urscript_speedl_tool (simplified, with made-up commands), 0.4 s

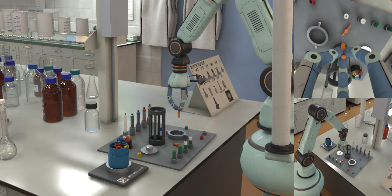R 136 463 1508, 1 100 1, -69 1 -73, 4, tips 0 -9 146, 9 6 146, -9 5 146. Base. Camera 1446, 0 27 96, 100 -1 0

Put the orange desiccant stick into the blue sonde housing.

speedl(in_tool([-0.007, 0.236, -0.043, 0.00, 0.00, 0.00]), a=5)
rq_move(255)
set_thumb([0.000, 0.000, 0.000])
set_index([0.000, 0.000, 0.000])
set_middle([0.000, 0.000, 0.000])
set_base([0.000, 0.000, 0.000])
